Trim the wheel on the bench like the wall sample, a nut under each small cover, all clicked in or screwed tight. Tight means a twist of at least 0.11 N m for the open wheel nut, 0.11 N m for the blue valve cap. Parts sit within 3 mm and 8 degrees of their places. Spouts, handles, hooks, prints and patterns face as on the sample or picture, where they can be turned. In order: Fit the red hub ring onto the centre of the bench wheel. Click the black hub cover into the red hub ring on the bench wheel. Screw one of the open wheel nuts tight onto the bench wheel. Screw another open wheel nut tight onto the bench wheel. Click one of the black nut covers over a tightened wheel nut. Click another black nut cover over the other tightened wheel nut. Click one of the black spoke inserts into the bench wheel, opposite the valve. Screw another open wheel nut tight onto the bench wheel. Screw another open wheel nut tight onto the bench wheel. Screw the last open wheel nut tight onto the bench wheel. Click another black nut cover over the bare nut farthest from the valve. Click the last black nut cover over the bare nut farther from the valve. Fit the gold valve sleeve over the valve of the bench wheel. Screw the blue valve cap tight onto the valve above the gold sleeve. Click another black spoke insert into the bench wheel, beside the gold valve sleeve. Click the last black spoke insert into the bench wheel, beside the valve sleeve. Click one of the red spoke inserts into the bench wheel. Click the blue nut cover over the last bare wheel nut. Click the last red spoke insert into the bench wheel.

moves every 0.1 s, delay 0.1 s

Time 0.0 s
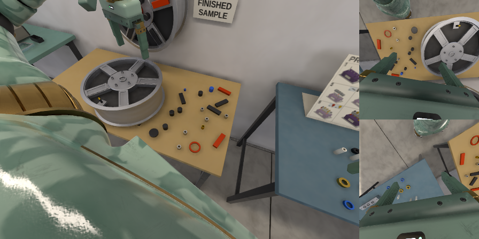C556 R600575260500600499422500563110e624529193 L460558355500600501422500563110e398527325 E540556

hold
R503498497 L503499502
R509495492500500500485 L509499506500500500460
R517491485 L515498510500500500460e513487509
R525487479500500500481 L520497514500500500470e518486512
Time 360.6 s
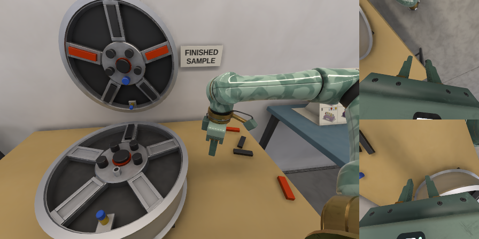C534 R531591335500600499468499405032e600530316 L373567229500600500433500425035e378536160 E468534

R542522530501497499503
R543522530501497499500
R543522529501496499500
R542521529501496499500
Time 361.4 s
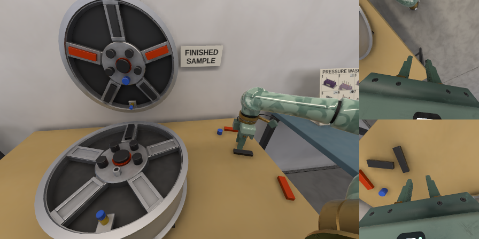C534 R566611361500600499478499402038e612543306 L373567229500600500433500425035e378536160 E468534

R529521520501498499500
R521520514501498499500
R512517509
R505512504
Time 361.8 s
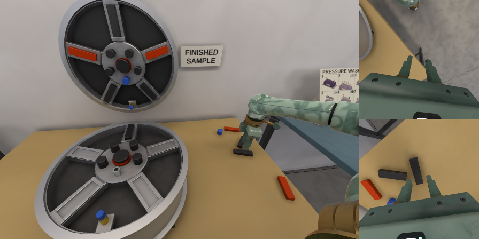C534 R576619367501600499481499402038e610544308 L373567229500600500433500425035e378536160 E468534

R501507501
R500503500
hold
hold
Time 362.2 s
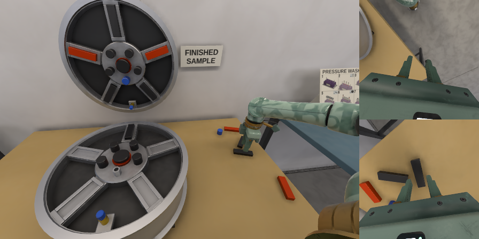C534 R576621368501600500481500402038e610544308 L373567229500600500433500425035e378536160 E468534

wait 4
R501507499
R502515499
R501517500
R500515500
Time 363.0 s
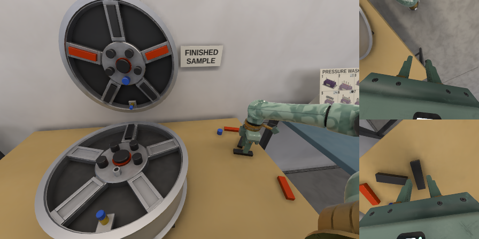C534 R577626368501600499481500402038e609544310 L373567229500600500433500425035e378536160 E468534

R500511500
R501507500
hold
hold
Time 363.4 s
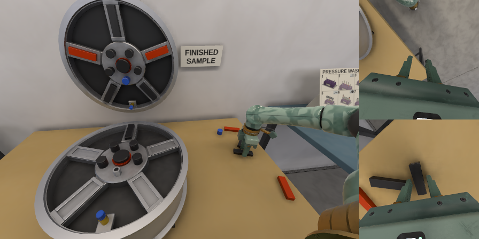C534 R577630368501600500481500402038e608545311 L373567229500600500433500425035e378536160 E468534

R500499500500500500462
hold
hold
R500500499
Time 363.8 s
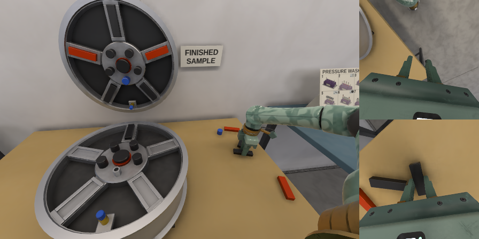C534 R577630368501600500481500402025e608545311 L373567229500600500433500425035e378536160 E468534

hold
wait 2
R500490500
R499479499
R491469493500502500500
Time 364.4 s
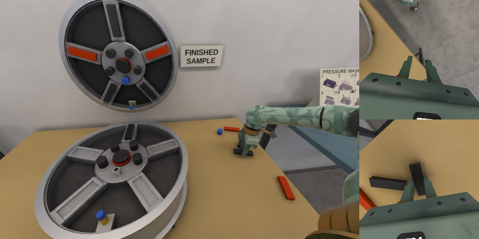C534 R576627368501600500481500402025e609544309 L373567229500600500433500425035e378536160 E468534

R481463487500505500500
R471463481500507500500
R464468475499507501500
R460472473499507501500
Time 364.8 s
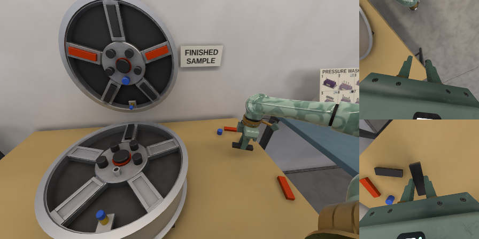C534 R567612361501600501473501404025e612544306 L373567229500600500433500425035e378536160 E468534

R458474472499508500500
R458474472499508500500
R458474472499507500500
R458475472499507500500
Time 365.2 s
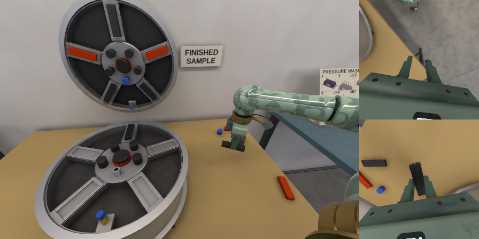C534 R549601349501600500462501407025e608540310 L373567229500600500433500425035e378536160 E468534

R458475471499507501500
R458475471499508501500
R457475471499508501500
R456479470499507500500
